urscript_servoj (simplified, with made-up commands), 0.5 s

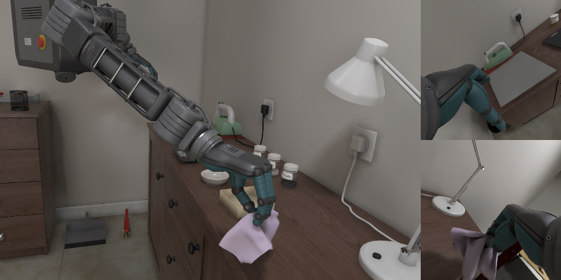R joints 92 144 -123 67 -2 -4 107, -147 -943 933, 5 -41 -91, 9 -91 41, 0, tips 14 34 123, 21 46 124, 3 44 124, -12 47 122. L joints 42 36 -43 128 47 -88 27, 454 71 1046, 0 -2 -100, -80 60 -1, 96, tips 15 12 123, 21 -106 124, 4 -106 125, -13 -107 122. Torso joints 386. Base. Camera -595 -1154 1189, 77 58 -26, 61 -79 7
right: servoj([1.6016, 2.5099, -2.1438, 1.1672, -0.0432, -0.0642, 1.8733])
right: rq_move(255)
right: set_thumb([0.014, 0.034, 0.123])
right: set_index([0.021, 0.046, 0.124])
right: set_middle([0.003, 0.044, 0.124])
right: set_ring([-0.012, 0.047, 0.122])
left: servoj([0.7258, 0.6328, -0.7456, 2.2285, 0.8174, -1.5311, 0.4693])
left: rq_move(0)
left: set_thumb([0.015, 0.012, 0.123])
left: set_index([0.021, -0.106, 0.124])
left: set_middle([0.004, -0.106, 0.125])
left: set_ring([-0.013, -0.107, 0.122])
set_torso([0.386])
set_base([0.000, 0.000, 0.0000])

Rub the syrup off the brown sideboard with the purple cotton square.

right: servoj([1.6005, 2.5109, -2.1418, 1.1545, -0.0424, -0.0521, 1.8717])
right: set_thumb([0.018, 0.058, 0.113])
right: set_index([0.019, 0.031, 0.117])
right: set_middle([0.005, 0.039, 0.121])
